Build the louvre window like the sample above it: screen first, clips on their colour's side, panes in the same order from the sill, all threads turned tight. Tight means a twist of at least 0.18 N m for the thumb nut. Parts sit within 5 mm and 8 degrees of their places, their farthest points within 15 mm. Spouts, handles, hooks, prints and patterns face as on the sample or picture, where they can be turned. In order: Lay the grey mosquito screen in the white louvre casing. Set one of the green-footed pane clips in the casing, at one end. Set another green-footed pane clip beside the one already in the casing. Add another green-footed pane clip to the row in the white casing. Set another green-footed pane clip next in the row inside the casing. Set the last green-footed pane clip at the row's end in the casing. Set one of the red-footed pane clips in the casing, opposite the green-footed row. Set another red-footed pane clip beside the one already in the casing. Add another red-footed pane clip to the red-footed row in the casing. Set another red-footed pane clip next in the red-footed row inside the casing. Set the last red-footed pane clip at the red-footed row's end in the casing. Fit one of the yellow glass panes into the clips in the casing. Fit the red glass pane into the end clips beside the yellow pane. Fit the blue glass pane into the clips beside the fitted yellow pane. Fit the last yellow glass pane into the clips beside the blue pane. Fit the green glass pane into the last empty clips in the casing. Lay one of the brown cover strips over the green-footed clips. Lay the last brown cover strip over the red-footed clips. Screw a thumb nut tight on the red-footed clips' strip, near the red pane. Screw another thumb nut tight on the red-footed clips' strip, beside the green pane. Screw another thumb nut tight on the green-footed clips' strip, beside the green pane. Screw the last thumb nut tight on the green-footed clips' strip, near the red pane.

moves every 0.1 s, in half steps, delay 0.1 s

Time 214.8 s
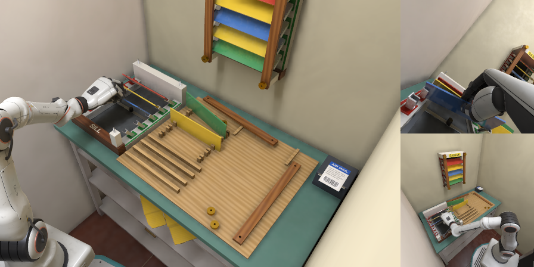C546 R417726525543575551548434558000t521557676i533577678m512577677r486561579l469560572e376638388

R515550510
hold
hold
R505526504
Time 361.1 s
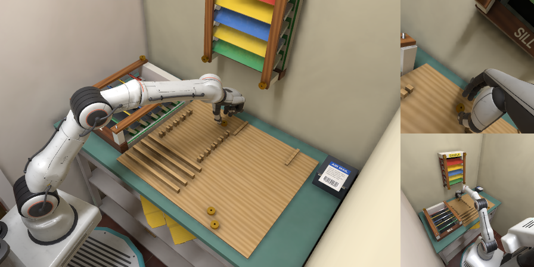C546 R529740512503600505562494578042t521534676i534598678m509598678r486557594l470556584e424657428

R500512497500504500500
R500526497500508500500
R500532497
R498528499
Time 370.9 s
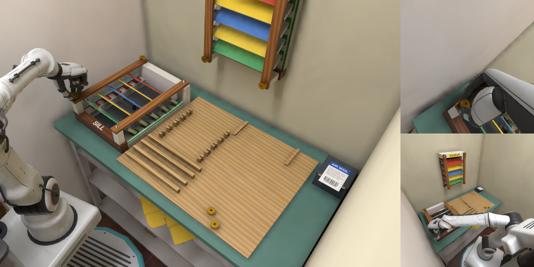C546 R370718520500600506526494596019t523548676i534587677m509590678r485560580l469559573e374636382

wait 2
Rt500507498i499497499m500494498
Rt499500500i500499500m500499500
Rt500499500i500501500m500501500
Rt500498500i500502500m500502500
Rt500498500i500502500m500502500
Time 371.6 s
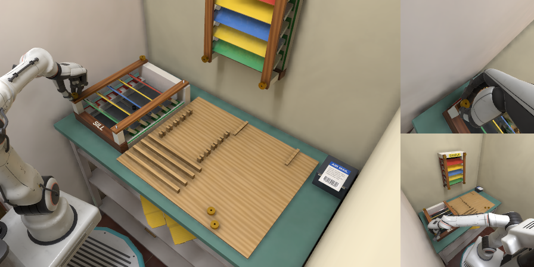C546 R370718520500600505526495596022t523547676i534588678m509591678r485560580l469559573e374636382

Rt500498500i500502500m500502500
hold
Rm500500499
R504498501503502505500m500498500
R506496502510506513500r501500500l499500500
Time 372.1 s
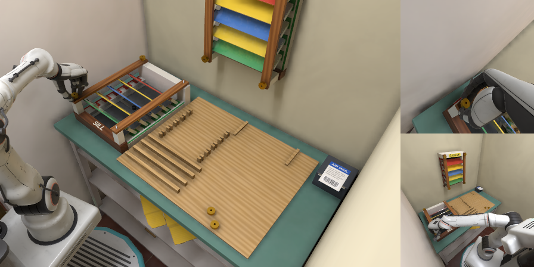C546 R371719520500600505527495596026t523545676i534591678m509593678r485560580l469559573e374636383

R509496502515508520500t500498500m500499500r501499502l499499502
R510496500516508521500
R502496507513508516500t500499500r500499502
R489496517507504508500r499499503l501500502
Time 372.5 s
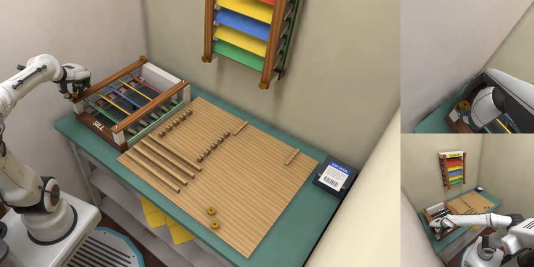C546 R371718521488598514532490594029t522542676i534591678m509592678r486560581l468558574e372636379

R484498526
R491500534t501505499l501499501
R502500535t501507499l501499501
R515498533t500508498
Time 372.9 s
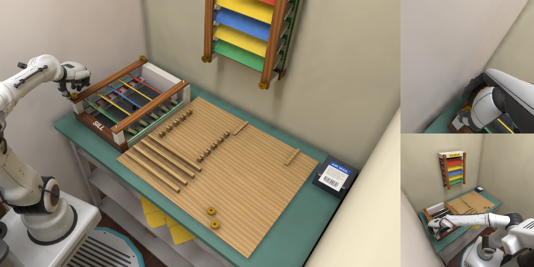C546 R369718526485597517534489593033t523537677i534591678m509592677r486559584l468558576e373635382

R528498523t498509498
R538500510t496507498
R539500496t494503499
R534502481t494499500
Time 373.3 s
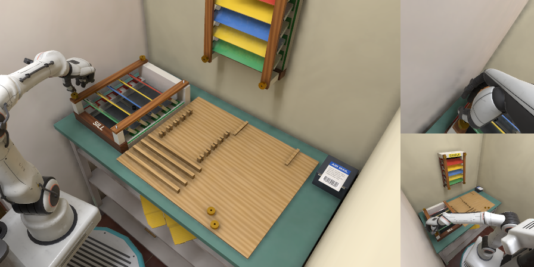C546 R373718532485597517534489593023t526547675i534591678m509592677r486558584l469557577e372635388

R522502469t495497501
R512500463t497495501
R497500462t498493502
R485500467t500491502
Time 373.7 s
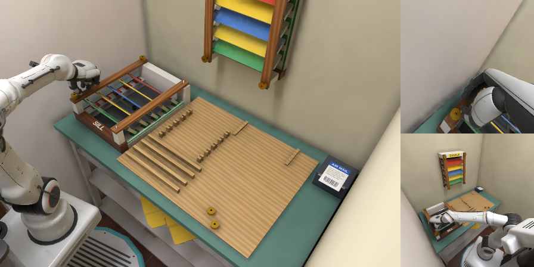C546 R378718525485597518534488593022t519548675i534591678m509592677r486558584l469557577e371636381

R474500479t502494502
R466500488t503494502
R465500502t505496501
R469498516t506499500
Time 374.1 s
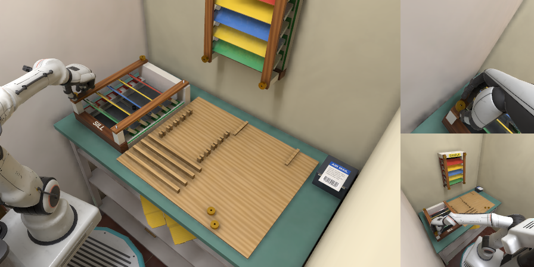C546 R373718521485597518534488593031t518539677i534591678m509592677r486558584l469557577e372637378

R477498528t505502500
R491498534
R504498534t501505499
R516500531t500506499
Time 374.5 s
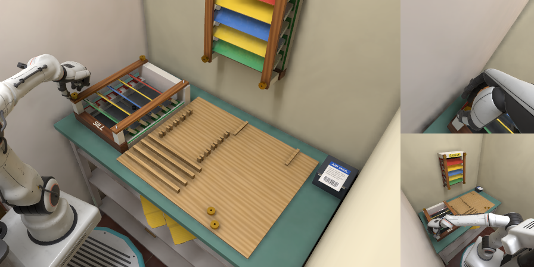C546 R369718527485597517534489593033t525537678i534591678m509592677r486558584l469557577e373635385

R528498523t499508498
R537498512t496507498
R541500494t494505499
R533502478t493501500
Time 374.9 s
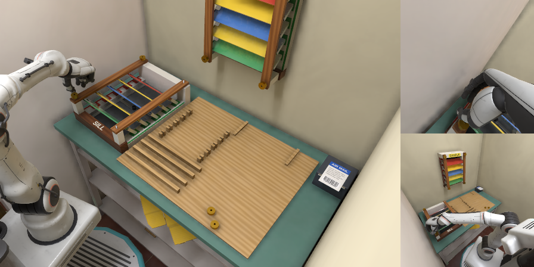C546 R373718532485597517534489593025t528545676i534591678m509592677r486558584l469557577e372635388

R524502468t493498500
R513502462t494494501
R497500462t496492501
R485500467t499491502
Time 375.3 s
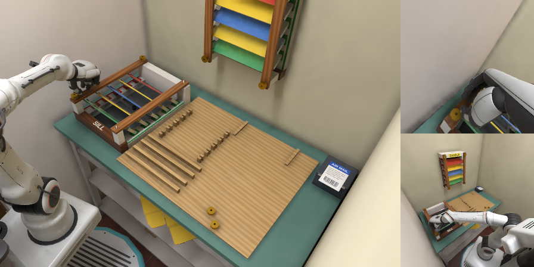C546 R378718526485597518534488593020t520550674i534591678m509592677r486558584l469557577e371635383

R475500477t501491502
R466500488t503492502
R464500499t505495502
R467500515t506499501
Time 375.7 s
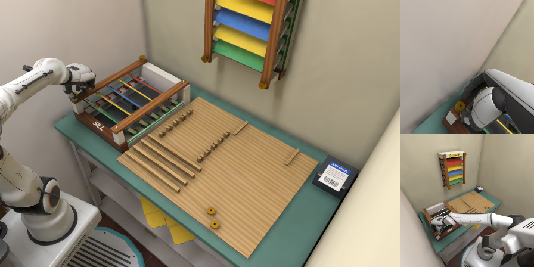C546 R373718521485597518534488593032t517538676i534591678m509592677r486558584l469557577e372637378

R479498526t505502500
R491500534
R504498534t502505499
R517498529t500506499
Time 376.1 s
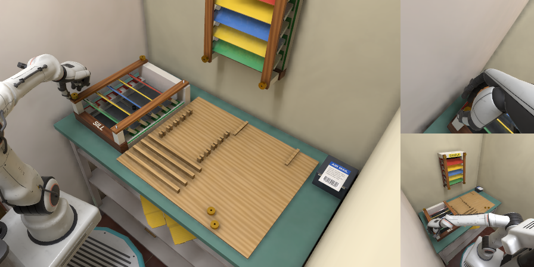C546 R369718526485597517534489593034t524536677i534591678m509592677r486558584l469557577e373635383

R528498523t499508498
R537498512t496508498
R539500496t494505499
R535500479t493501500
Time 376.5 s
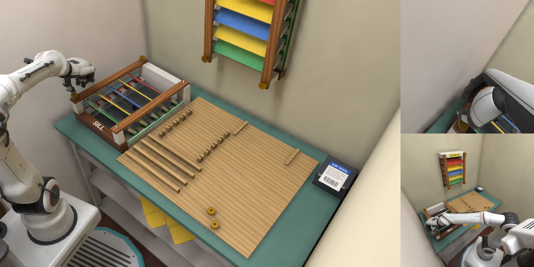C546 R373718532485597517534489593026t528545676i534591678m509592677r486558584l469557577e372635388

R526500467t494498500
R514502460t495496501
R499502460t496493501
R485500465t499492502
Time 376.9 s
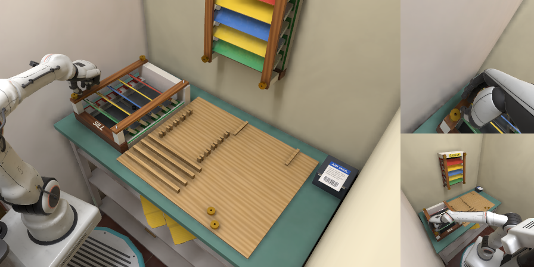C546 R378718525485597518534489593023t520547675i534591678m509592677r486558584l469557577e371636381

R472500475498492499500t500489501i500504500m500504500r500500503l501500502
R463502483498480493500t502489501l501498504
R469502490496472492500t502491501i500504500l501498504
R484500497496468492500t502499500r500500503l501498504
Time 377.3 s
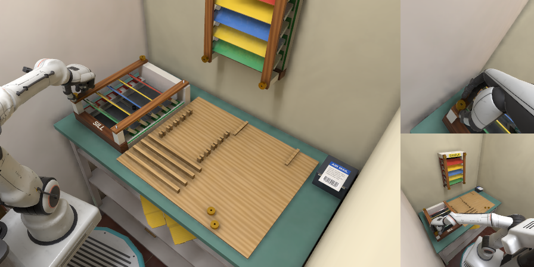C546 R373718521486598516527488595036t519537676i534594678m509595677r486558587l469556579e371637377

R496500502498468493500t502503500r500500503l501500503
R502500501498468493500r500500503
R502500501498468493500r500500503l500501502
R500498503499470494500
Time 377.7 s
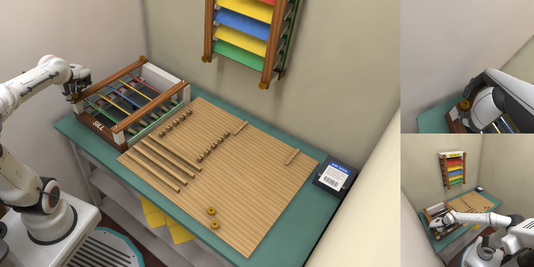C546 R371719520490599511502489599038t521537676i534595678m509596678r486558590l470555583e371636380

R500498500501470493500r500499502
R500498500499468492500
R500500500499468492500r500499501
R500502500498470493500
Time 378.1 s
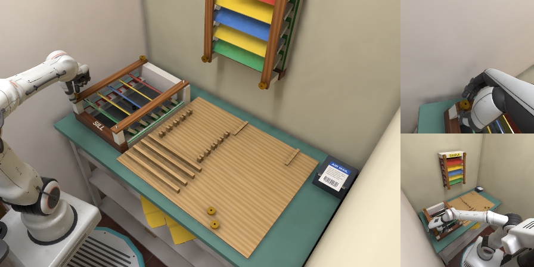C546 R371719520495600508475491596037t521537676i534595678m509596678r486557593l469556584e370635386

R500500500498476496500
hold
R501498498500498500500
hold
